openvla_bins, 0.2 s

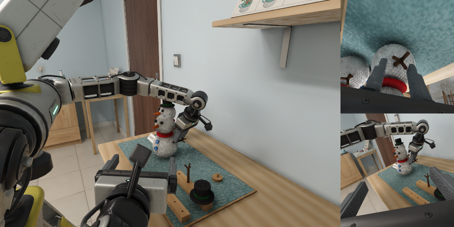R -56 103 423, 4 -25 97, 100 4 -3, 110. L 39 107 883, -34 75 57, -64 25 -72, 36. Base. Camera 498, -2 -95 -31

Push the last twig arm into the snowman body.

128 128 128 128 128 128 255 133 112 111 122 130 121 85 128 128 128
